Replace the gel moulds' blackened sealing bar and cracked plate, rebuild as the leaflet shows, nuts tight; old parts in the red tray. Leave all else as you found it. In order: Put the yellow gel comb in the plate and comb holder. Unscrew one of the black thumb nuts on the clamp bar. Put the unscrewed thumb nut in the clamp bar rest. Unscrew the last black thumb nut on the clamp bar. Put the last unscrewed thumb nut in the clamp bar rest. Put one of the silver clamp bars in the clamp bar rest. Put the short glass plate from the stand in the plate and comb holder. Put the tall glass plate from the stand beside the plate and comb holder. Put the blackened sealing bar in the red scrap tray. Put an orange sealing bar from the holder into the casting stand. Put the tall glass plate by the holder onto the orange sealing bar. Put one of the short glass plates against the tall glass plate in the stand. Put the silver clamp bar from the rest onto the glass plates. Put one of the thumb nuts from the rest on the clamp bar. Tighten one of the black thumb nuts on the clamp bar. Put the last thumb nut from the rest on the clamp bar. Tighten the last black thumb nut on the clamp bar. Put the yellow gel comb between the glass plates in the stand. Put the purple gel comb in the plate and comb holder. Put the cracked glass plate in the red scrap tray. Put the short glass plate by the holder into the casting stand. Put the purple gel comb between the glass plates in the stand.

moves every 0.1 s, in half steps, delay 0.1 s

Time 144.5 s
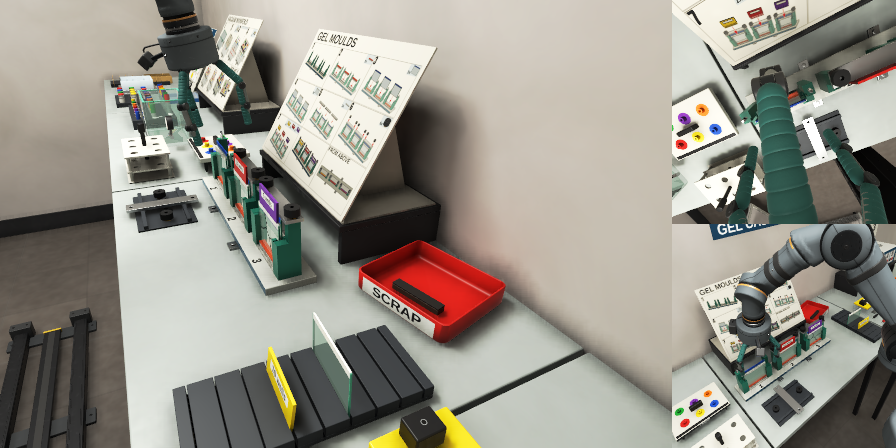C528 R428562467516598509561498420122e395457415

R452524461504570514460
R453524463502570513460
R453526463502570513460
R453530465500570513460
R455536464500570513468
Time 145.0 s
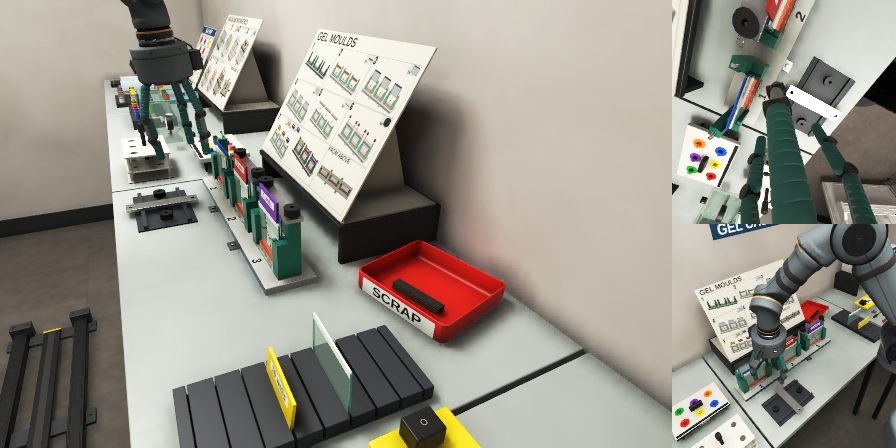C528 R415569457508600505499505400080e391455414

R456546466498568512500
R463556471497560509500
R472564478497548508500
R482564485499530504500
R492558493499514502500
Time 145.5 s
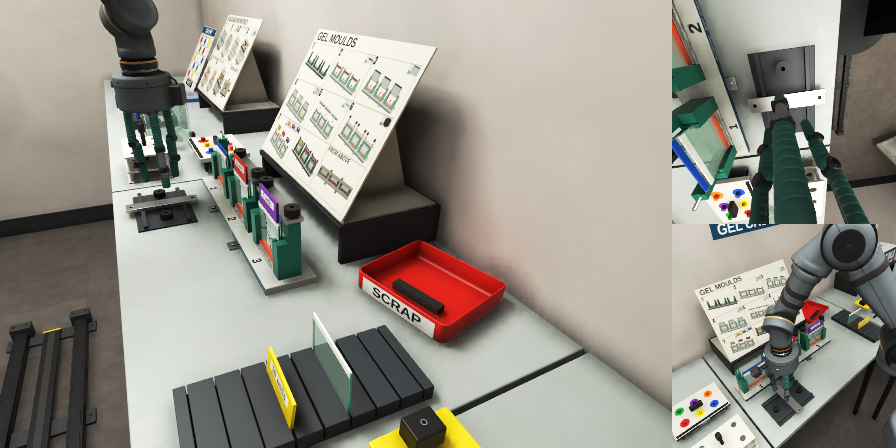C528 R406583450501600501447501415052e393460422

R496542499
R500526500
R500512500
hold
hold
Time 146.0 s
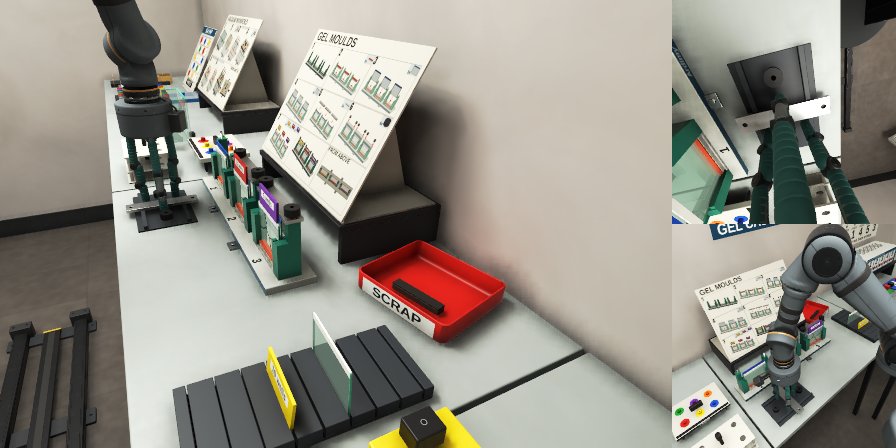C528 R405591449500600501444501417052e395464426

hold
R500504500500500500482
hold
hold
hold
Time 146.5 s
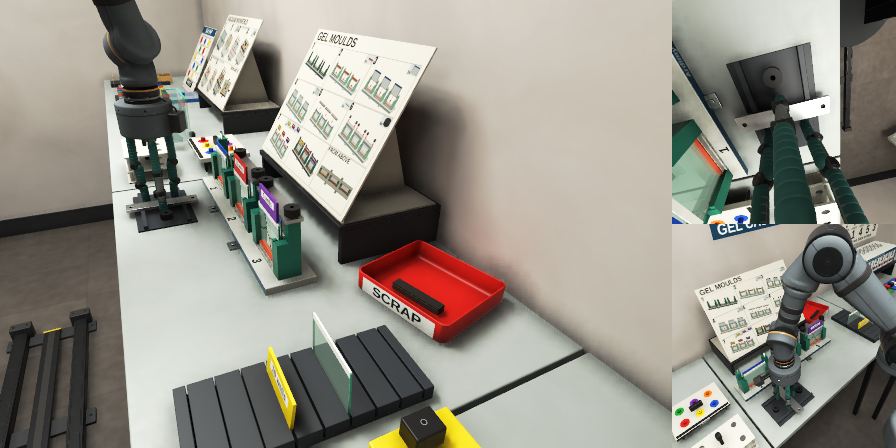C528 R405592449500600501444501417044e395464426

hold
hold
hold
hold
R502500501
R503488499
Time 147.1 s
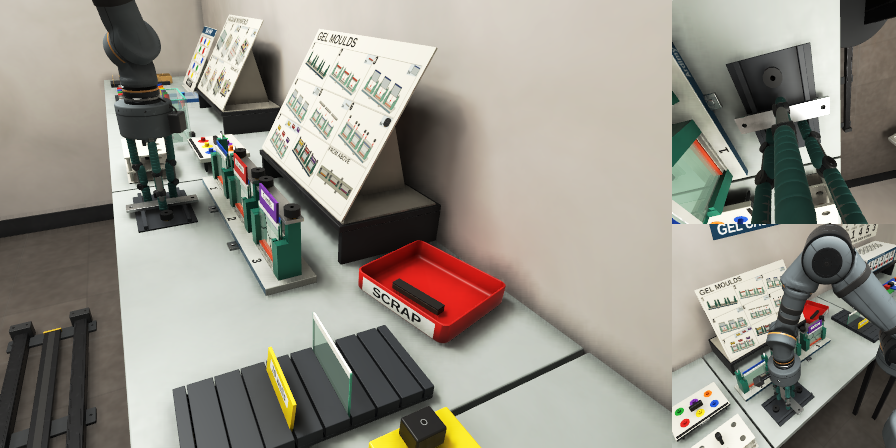C528 R405592449500600501444501417042e395464426

R504472501500496500500
R508448509500476500500
R515430518500452500500
R525428527498428499500
R533434534498410499500
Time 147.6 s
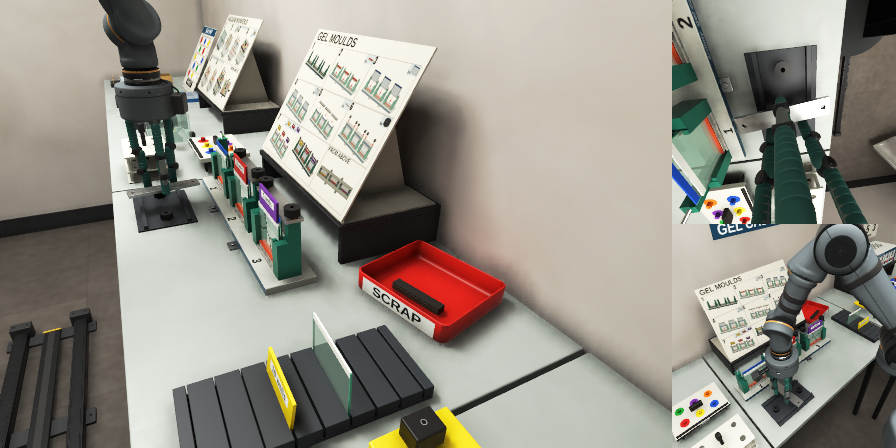C528 R407579452500600501466501406042e393458418

R544438540500402500500
R551440542500400500500
R561440546500402500500
R567444552500408500500
R571456551500424500500
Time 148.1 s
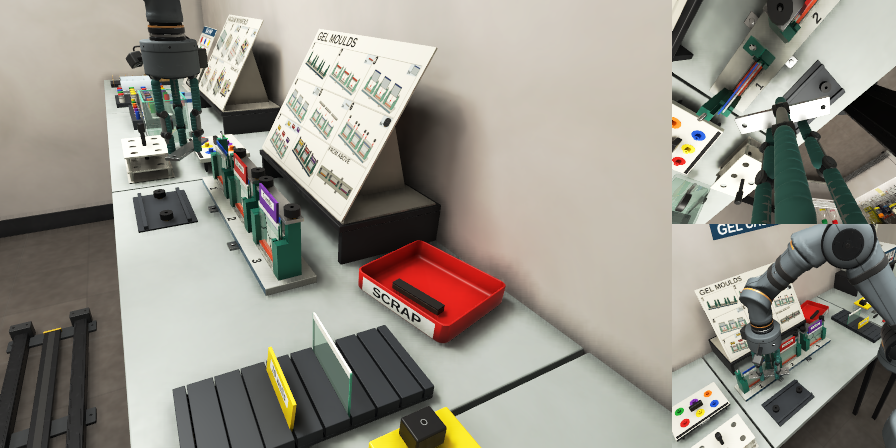C528 R420562463500600501553501415042e398460418

R569472546501440498500
R553494537501460498500
R535514527501476498500
R516522514501488498500
R505520504
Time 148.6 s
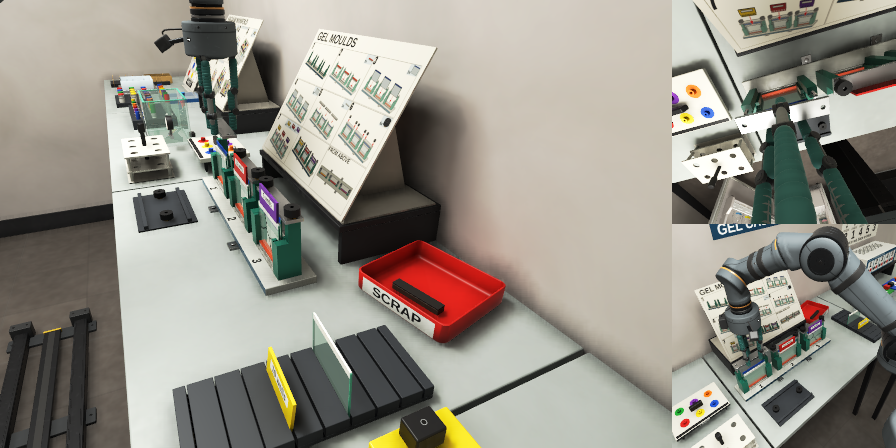C528 R434559473500600500583500444042e405469425

R500512500
hold
hold
hold
R501502498
R503506499
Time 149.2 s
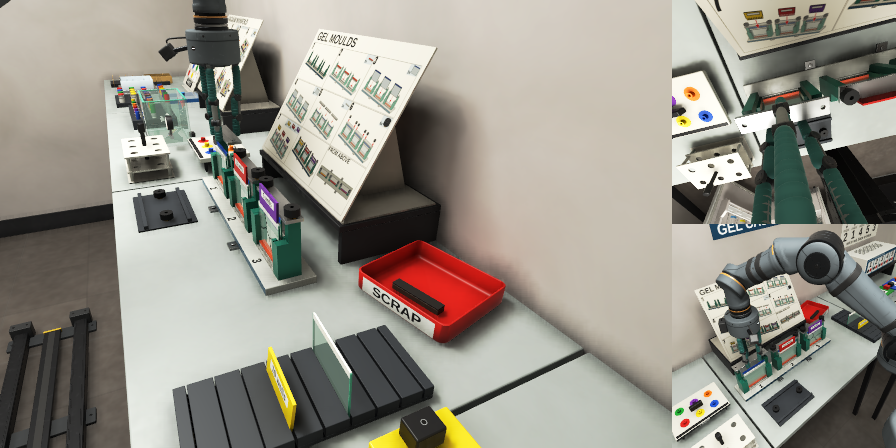C528 R434562473500600501583500445042e405469425

R502508501
R500508500
R500506500
R500506500
hold
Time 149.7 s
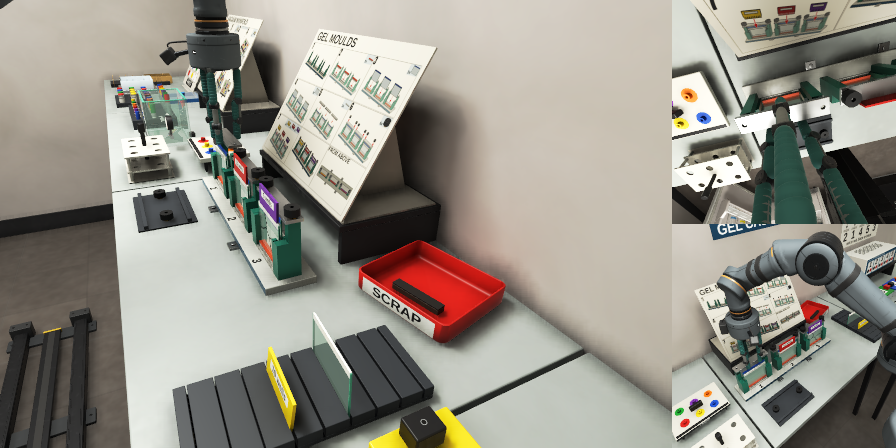C528 R434564473500600501583500445042e405470425

hold
hold
R500506500
R500514500
R500516500
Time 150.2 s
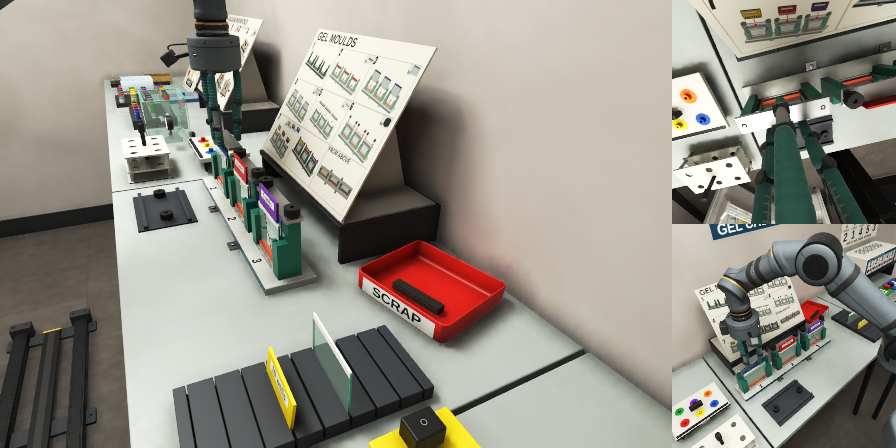C528 R434566473500600501583500444042e405471426

R500512500
hold
R500502500502500501512
R500502500
hold
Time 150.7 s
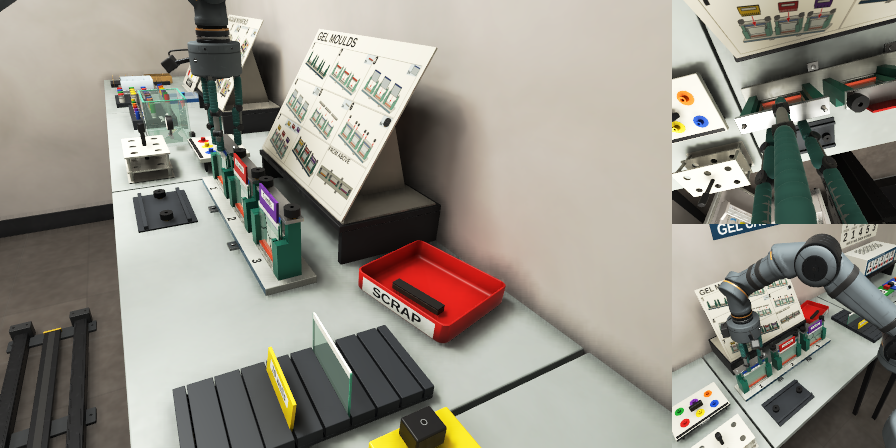C528 R434567473500600502583501445046e406471425

hold
hold
hold
hold
hold
R500486500
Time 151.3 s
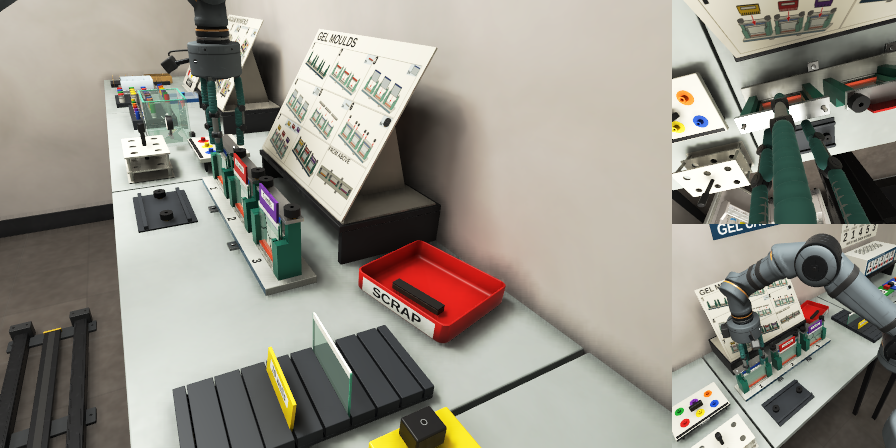C528 R434567473500600501583501445054e406471425

R500470500
R496448499
R491436497
R477442492
R460466487497500501479
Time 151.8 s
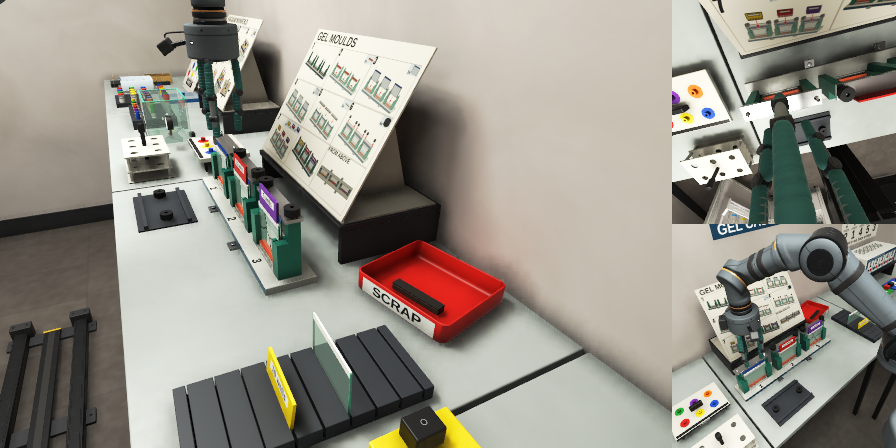C528 R433555472500600502583501445054e402465422

R441502480
R428536476
R425558473500500500500
R425568473
R427576473
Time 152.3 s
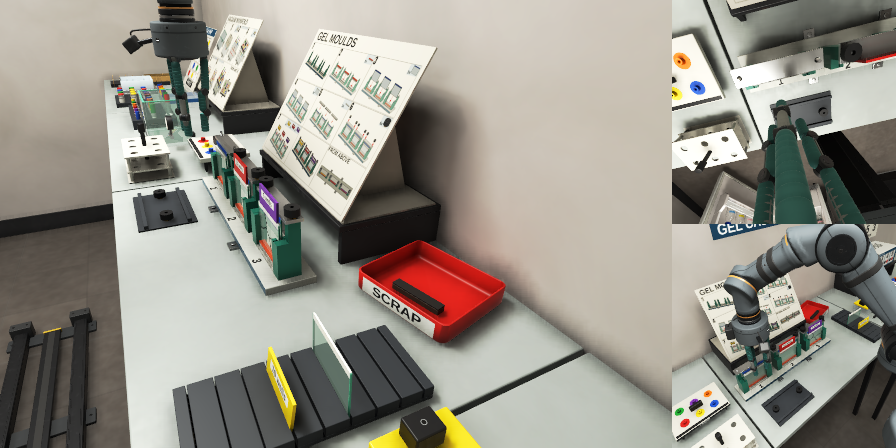C528 R414564466500600501583500445033e394459419

R432578475
R440580478e487520519
R453580484
R472572489
R489560496
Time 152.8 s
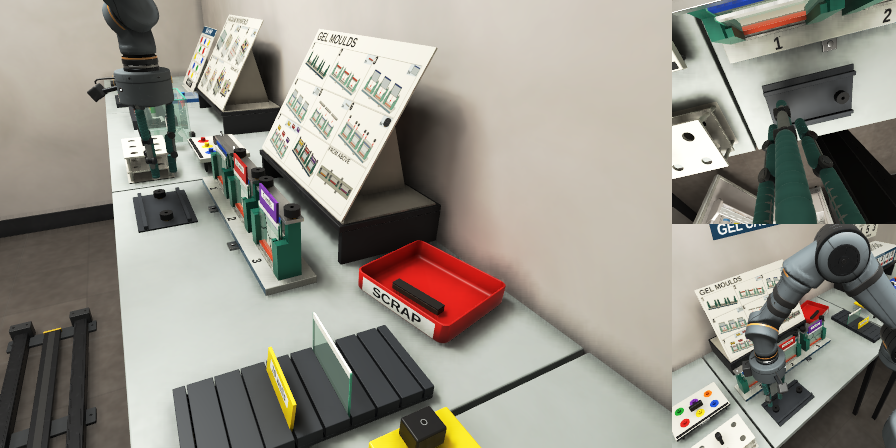C528 R400584460500600501583500444033e390465425

R496542499
R500526500
R500512500
hold
hold
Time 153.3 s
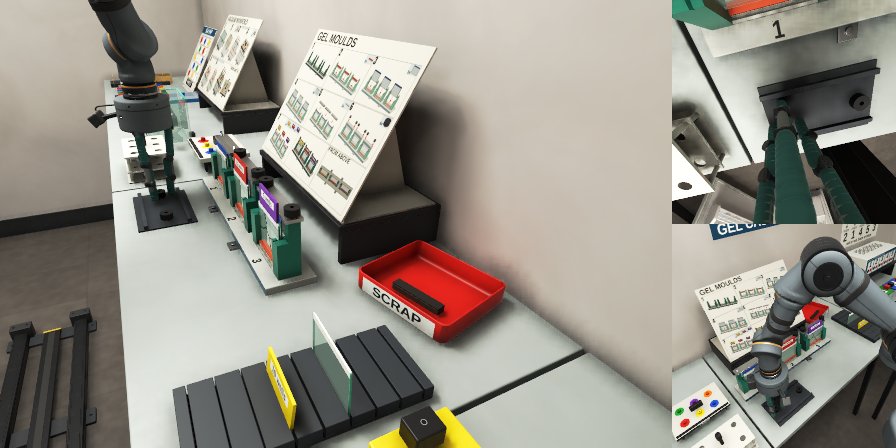C528 R399592460500600501583500444033e391469428

hold
R502500501500500500481
hold
R500500500
hold
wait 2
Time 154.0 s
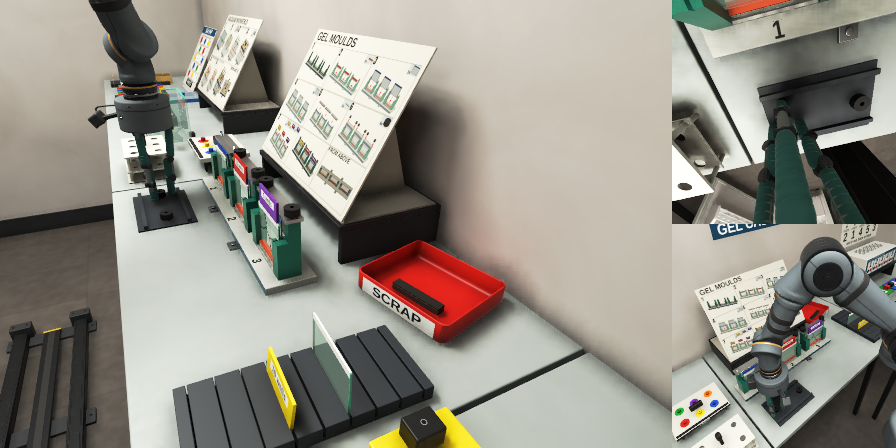C528 R399592460500600501583500444032e391469428

hold
hold
hold
hold
R500492500
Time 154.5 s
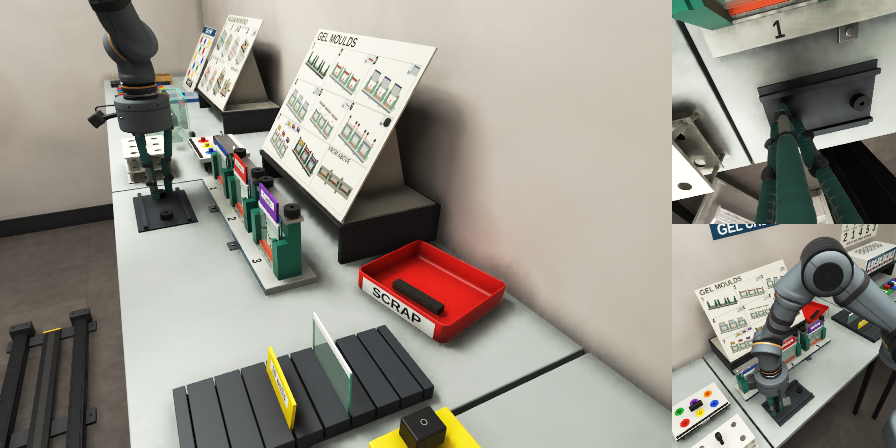C528 R399592460500600501583500444023e391469428

R500480500
R504462506500484500500
R510442514500458500500
R518436523498434499500
R522442528498414499500
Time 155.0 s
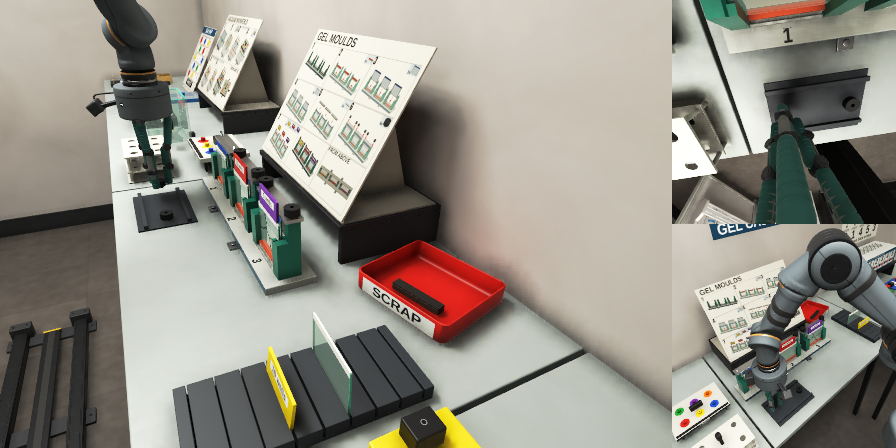C528 R401582462500600501593500463023e391463423

R527450532498402499500
R531454534500398500500
R537456535500398500500
R542458537500398500500
R547456541500398500500
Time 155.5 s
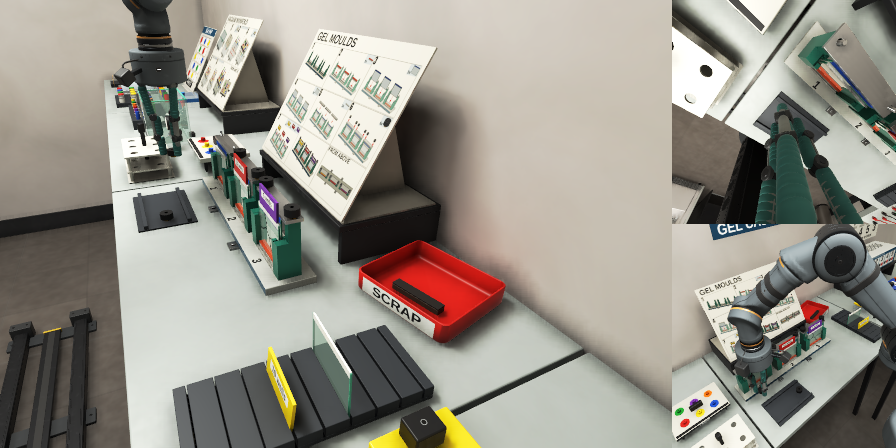C528 R409568471500600501586500551023e394464423

R554454547501398498500
R559456549501404498500
R564462549501418498500
R558478542501436498500
R544498534501456498500
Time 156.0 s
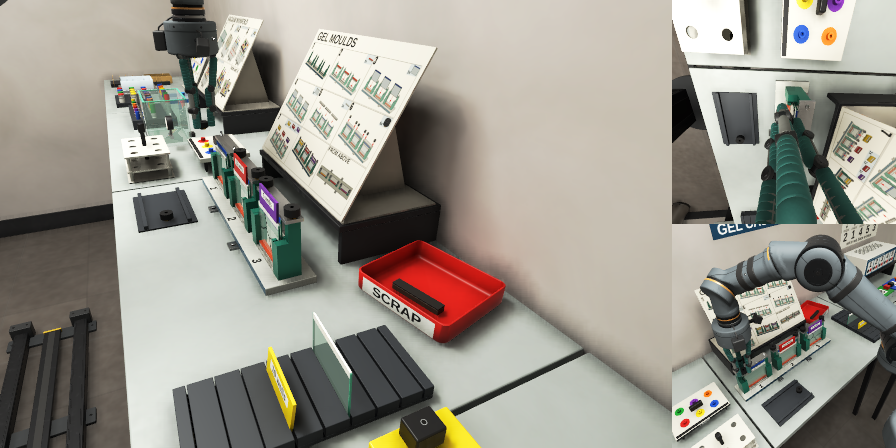C528 R424557483499600501519499598023e400473431

R527514522501476498500
R513520511
R505516504501498498500
R500508500
hold
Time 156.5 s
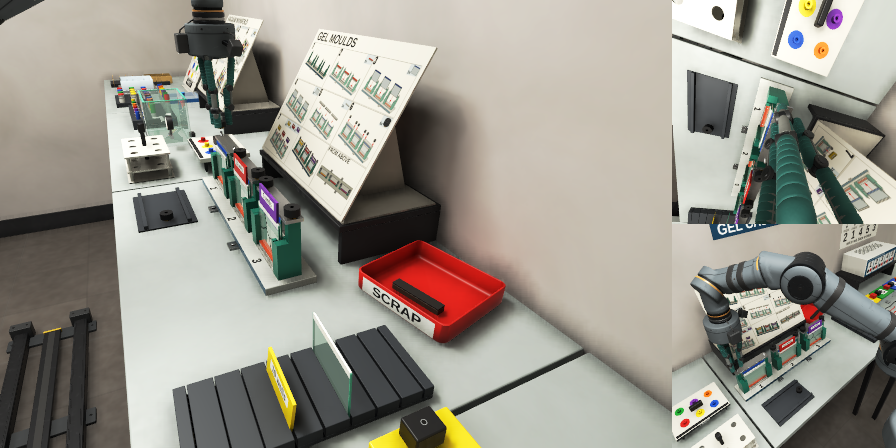C528 R429560487500600501503499600023e402478435

R500500500
hold
R500502500
R500504500
R500506500
R500508500
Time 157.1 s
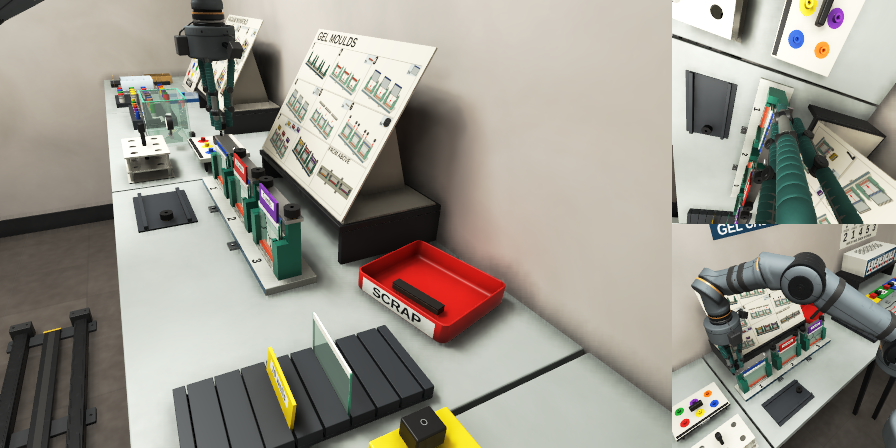C528 R429561487500600501503499600023e402478435

R500506500
R500506500
hold
R500502500
hold
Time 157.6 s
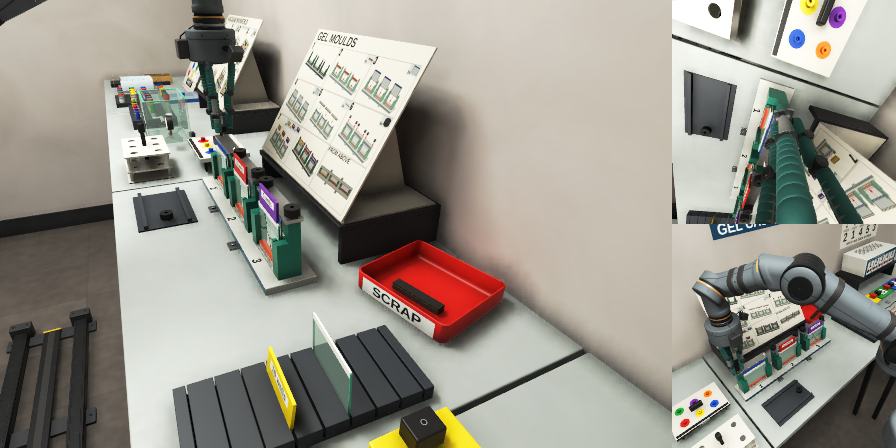C528 R429562487500600501503499600023e403479435

hold
R500504500
R500508500
R500508500
R501506503501508498500
R500504500500548500500
R500504500500594500500
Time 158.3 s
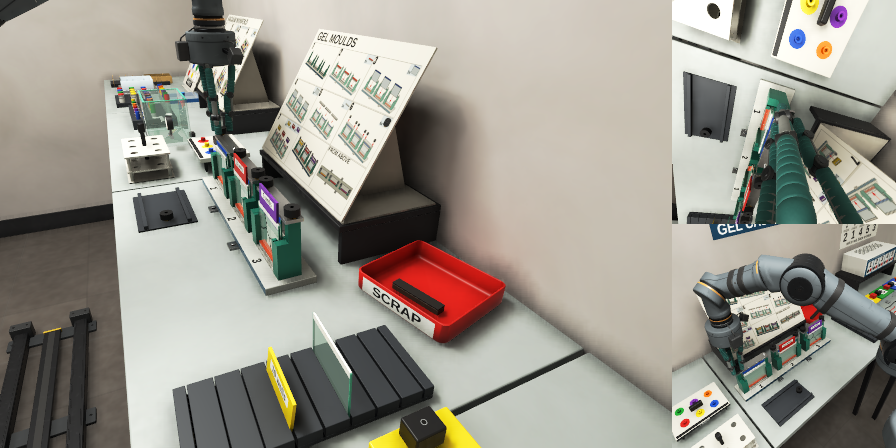C528 R429563487500600501510499600023e403479435

R500504500500616500500
R500504500500620500500
R500504500500622500500
R500504500502622501500
R500504500500622500500
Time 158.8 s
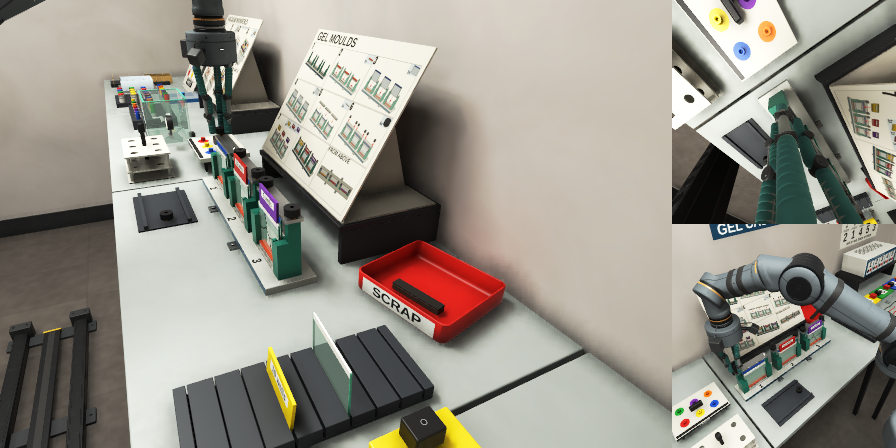C528 R429563487500600501592500540023e402478436

R500504500500620500500
R500504500500620500500
R500504500500622500500
R500504500500622500500
R500504500502622501500
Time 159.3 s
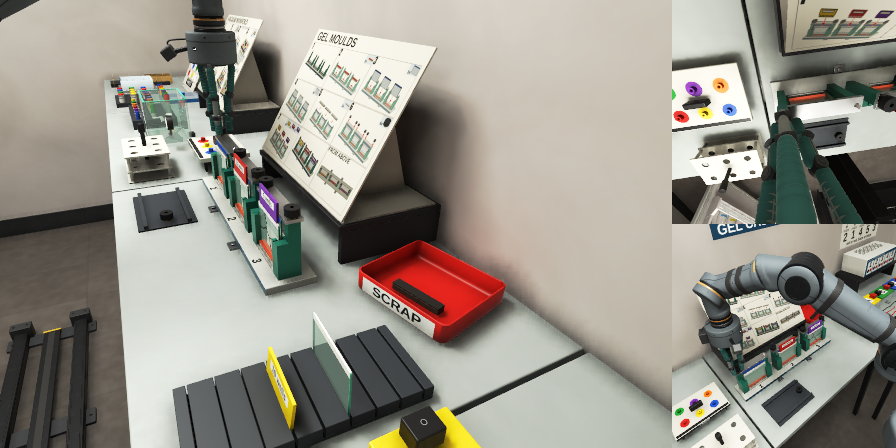C528 R429563487500600501576500435023e401477437

R500504500502622501500
R500504500500620500500
R500504500500620500500
R500504500500622500500
R500504500500622500500
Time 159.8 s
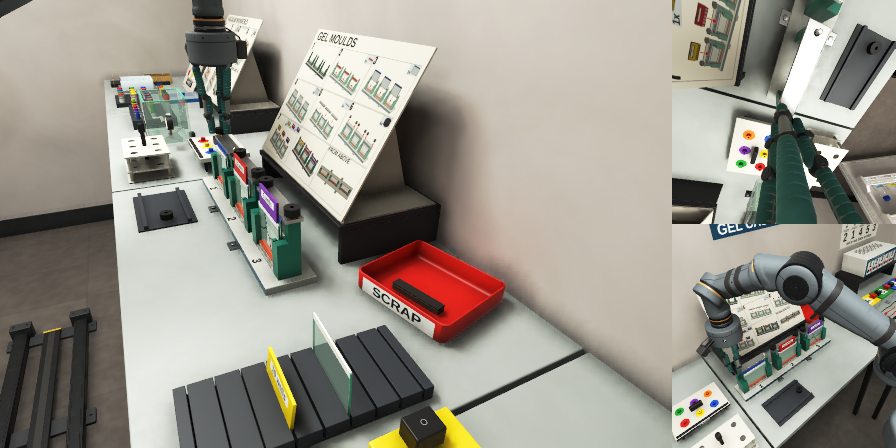C528 R429563487500600501475501403023e399476438

R500504500500620500500
R500504500500620500500
R500504500500622500500
R500504500500622500500
R500504500500622500500
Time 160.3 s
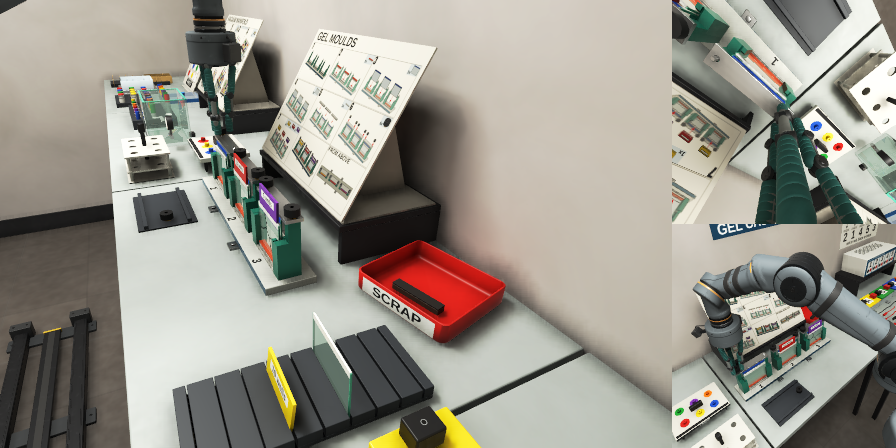C528 R429564487500600501402500480023e397476439

R500504500500622500500
R500504500500612500500
R500504500500570500500
R500504500500528500500
hold
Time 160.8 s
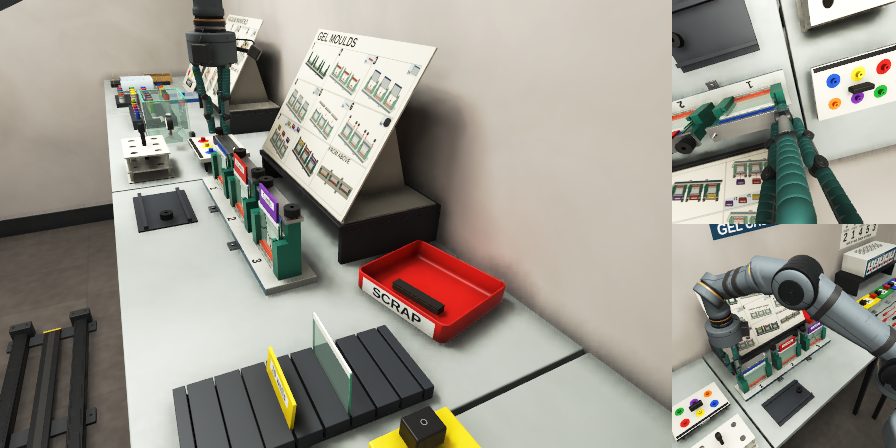C528 R429564487500600501422499562023e396477440

hold
R500504500500500500510
R500504500500500500507
hold
hold
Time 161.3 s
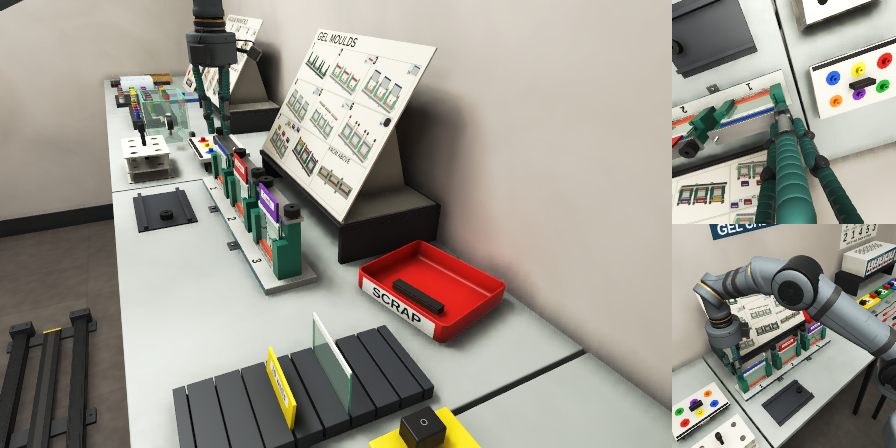C528 R429564487500600501422499563030e396477440

R500498500500492500500
R500500500500452500500
R500500500500408500500
R500500500500386500500
R500498500500384500500
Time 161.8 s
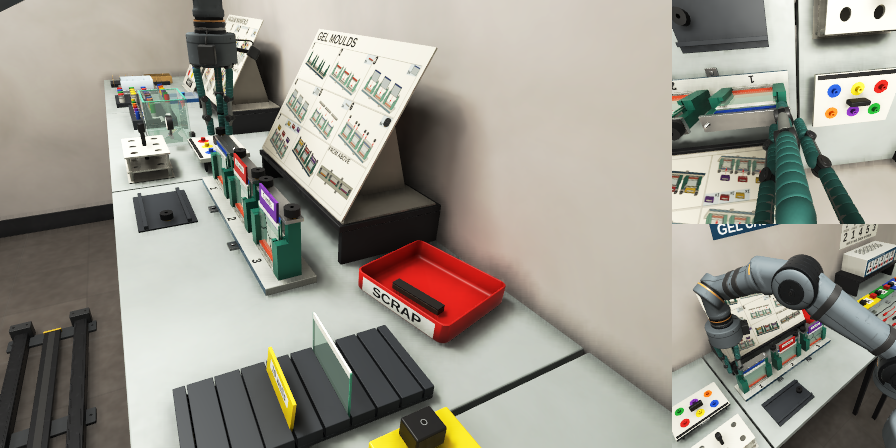C528 R429564487500600501402500522030e397477439

R500498500500384500500
R500500500500382500500
R500500500502382501500
R500500500502384501500
R502500501500384500500
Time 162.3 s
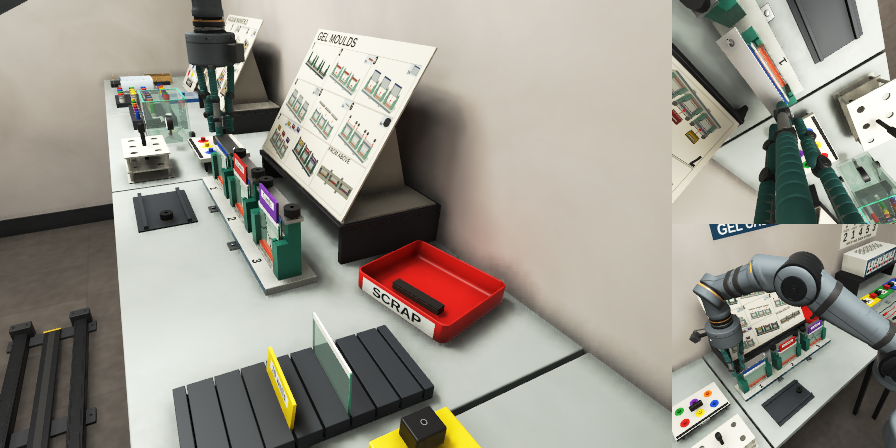C528 R429564487500600501436501423030e399476438

R500500500498384499500
R500500500500382500500
R500498500500382500500
R500498500500384500500
R500500500499384502500
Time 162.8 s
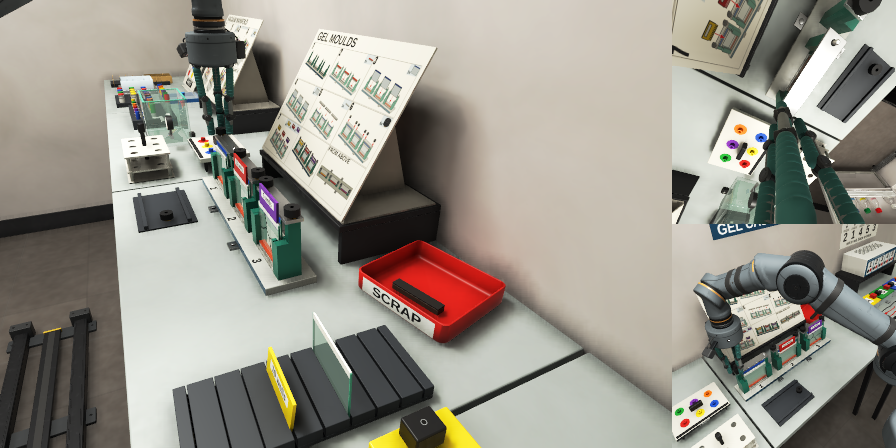C528 R429564487500600501538501408030e400476437

R500500500499384502500
R500500500500384500500
R500500500500382500500
R500500500500382500500
R500500500500384500500
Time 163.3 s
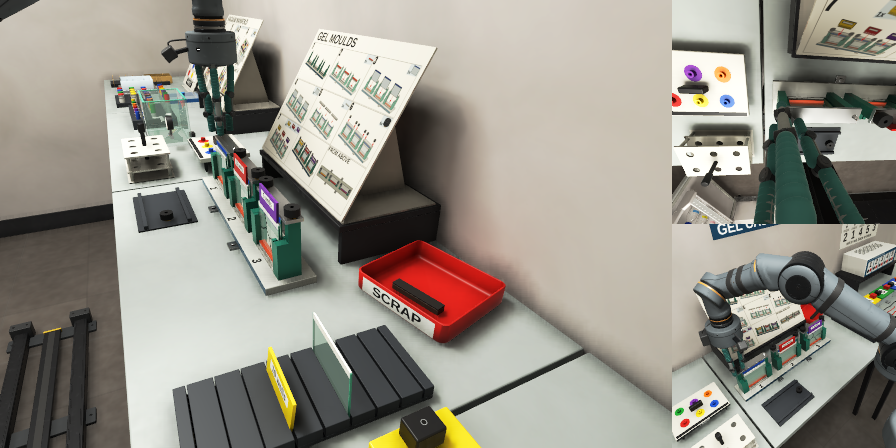C528 R429563487500600501600500492030e402478436

R500500500500384500500
R500500500500384500500
R500500500500390500484
R500500500498432499500
R500500500500476500500
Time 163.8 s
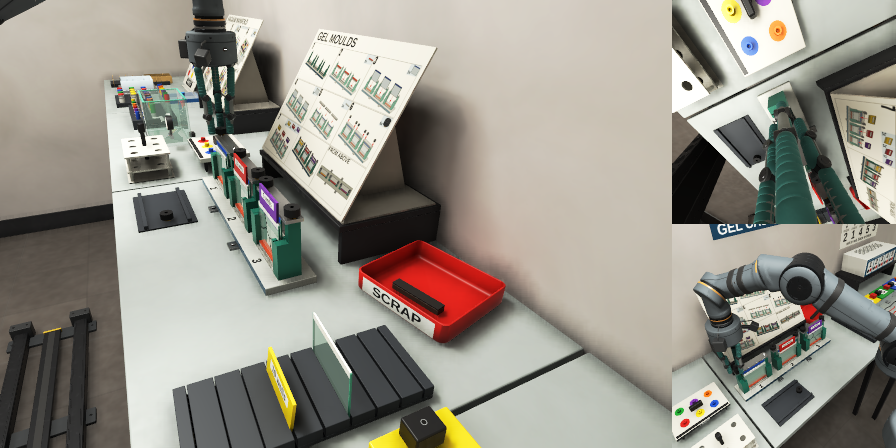C528 R429563487499600501559499581027e403479435

R500500500500496500500
hold
hold
R500500500500508500500
R500500500500550500500
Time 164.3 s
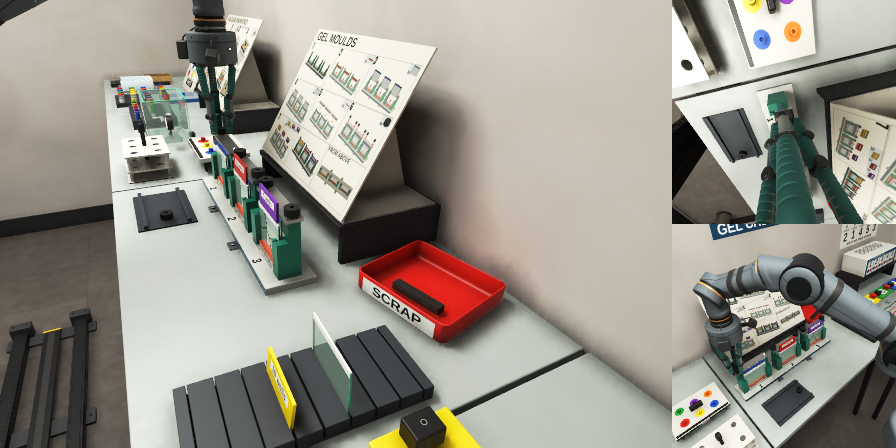C528 R429563487500600501556500583023e403479435

R500500500500596500500
R500500500500616500500
R500500500500620500500
R500500500500620500500
R500500500500620500500
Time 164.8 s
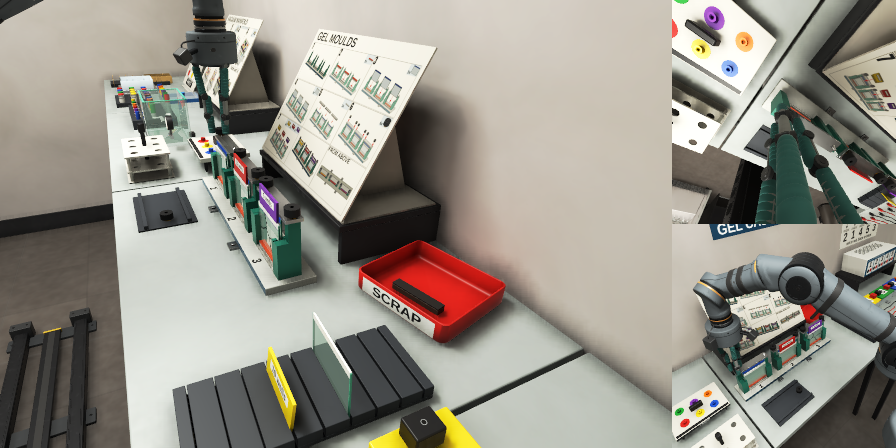C528 R429563487500600501600500506023e402478436

R500500500500620500500
R500500500500620500500
R500500500500620500500
R500500500500620500500
R500500500500620500500
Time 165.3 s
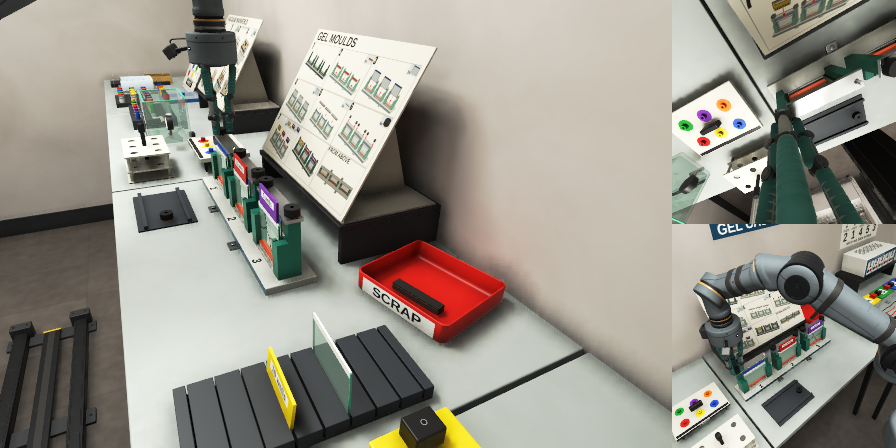C528 R429564487500600501549501413023e400477437

R500500500500620500500
R500500500500620500500
R500500500500620500500
R500500500500620500500
R500500500500620500500
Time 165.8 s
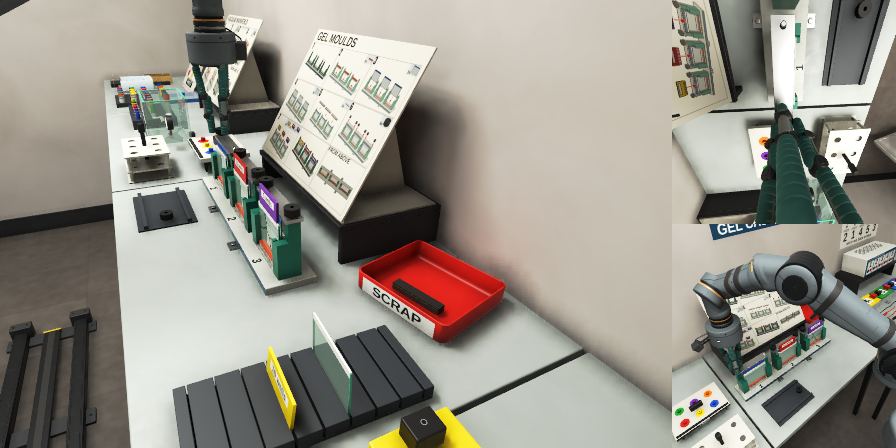C528 R429564487500600501443501418023e399476438

R500500500500622500500
R500500500500622500500
R500500500500620500500
R500500500500620500500e498500499
R500500500500620500500
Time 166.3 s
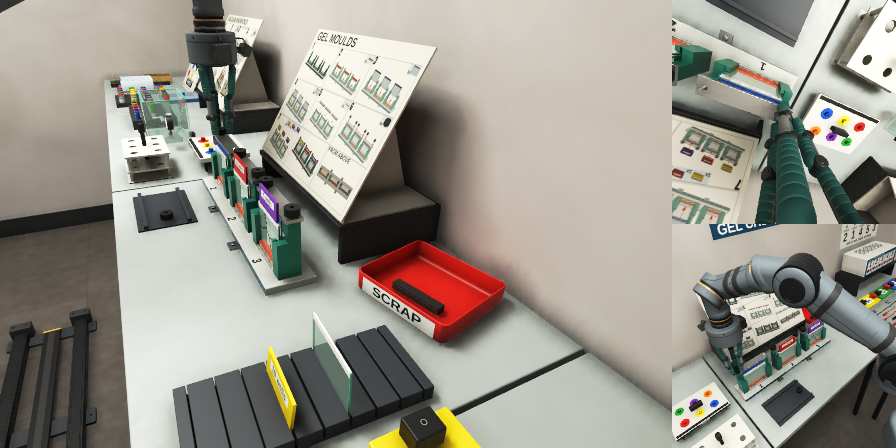C528 R429564487500600501401500516023e397476439

R500500500500612500500
R500500500500570500500
R500500500500526500500
hold
hold
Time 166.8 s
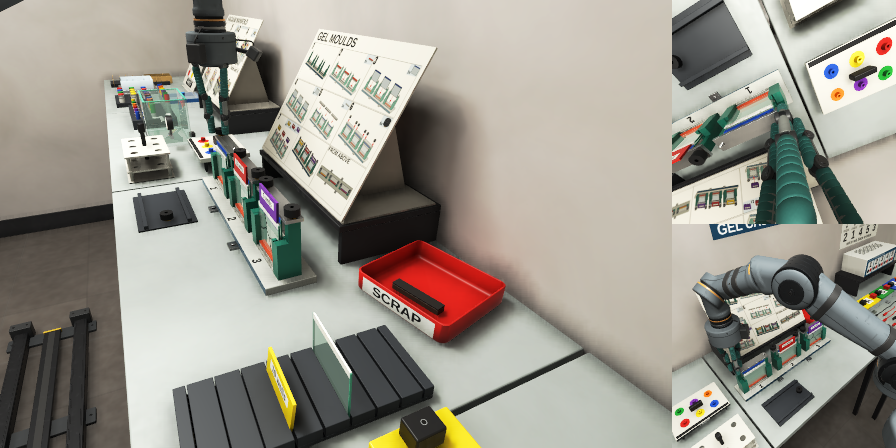C528 R429564487500600501431499573023e396477440

R500500500500498500510
R500500500500498500506
hold
hold
R500500500502492501500
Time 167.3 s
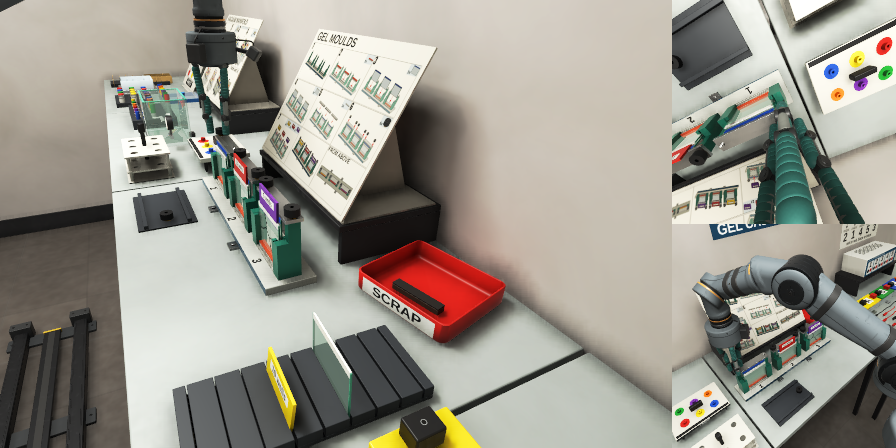C528 R429564487500600500431500572029e396477440

R500500500500450500500
R500500500500406500500
R500500500500386500500
R500500500500380500500
R500498500500380500500
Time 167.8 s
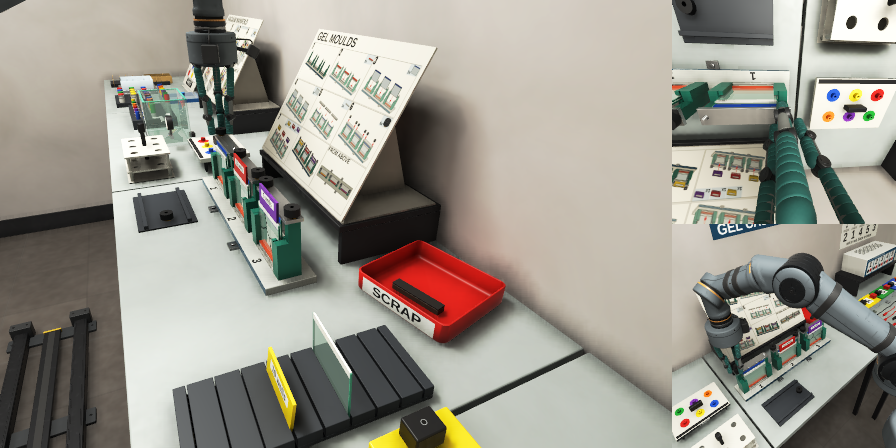C528 R429564487500600501401500512029e398476439

R500500500500380500500
R500500500500380500500
R500500500500380500500
R500500500500380500500
R500500500500380500500
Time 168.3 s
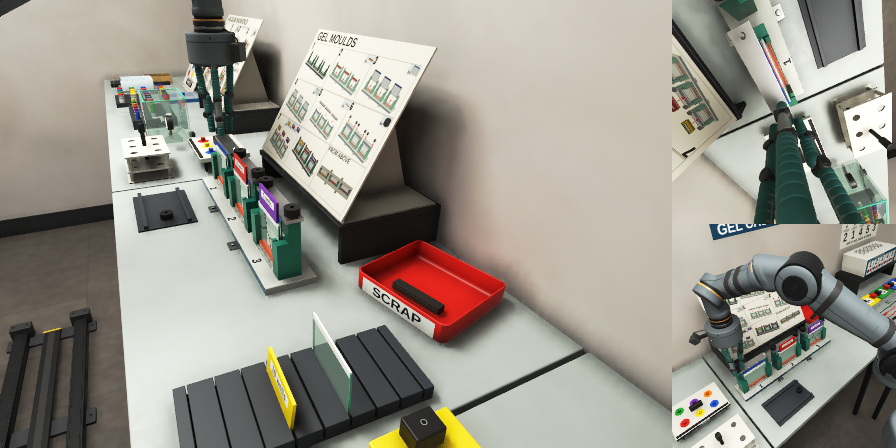C528 R429564487500600501446501416029e400476437

R500500500499380502500
R500500500499380502500
R500500500500380500500
R500500500500380500500
R500500500500380500500
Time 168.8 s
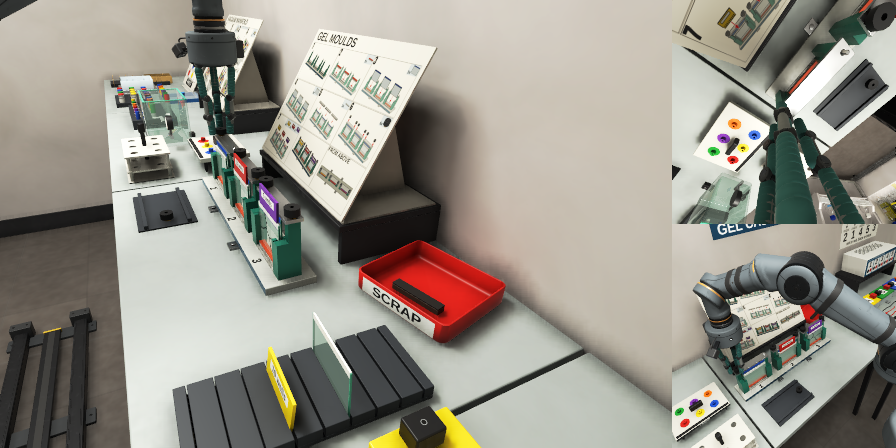C528 R429564487500600501553501415029e401477436

R500500500500380500500
R500500500500380500500
R500500500499380502500
R500502500498380499500
R500502500498380499500
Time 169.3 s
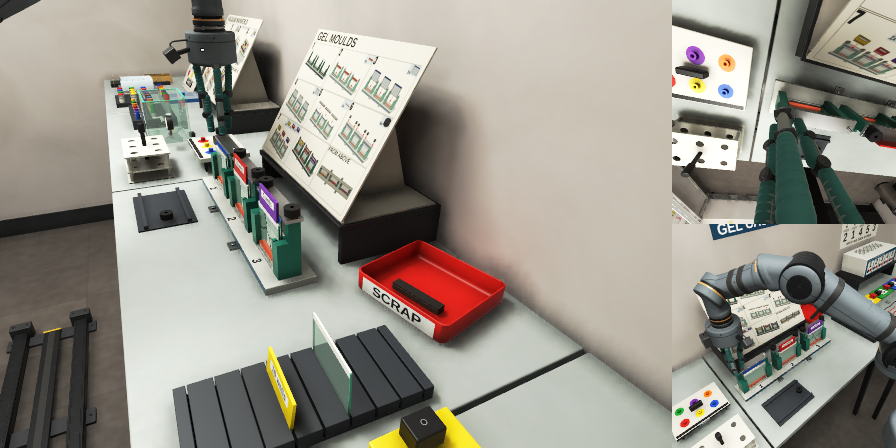C528 R429564487500600501599500511029e402478435

R500500500500380500500
R502498501500388500485
R500500500500430500500
R500500500500474500500
hold
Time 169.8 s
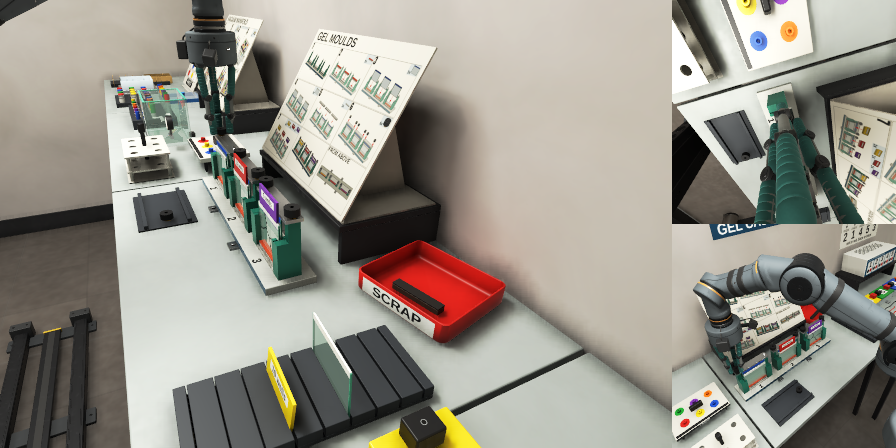C528 R429564487500600501556499583025e403479435

hold
hold
R500500500500510500500
R500500500500550500500
R500500500500594500500
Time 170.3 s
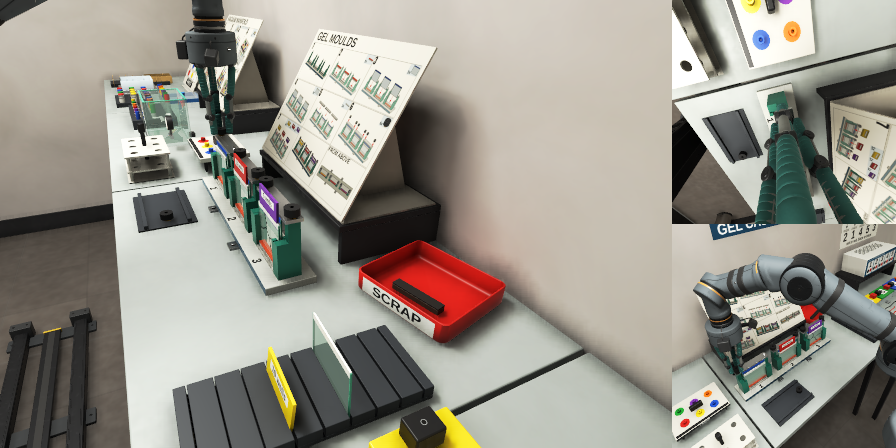C528 R429564487500600501561499579024e402479435

R500500500500616500500
R500500500500620500500
R500500500500620500500
R500500500500620500500
R500500500500620500500
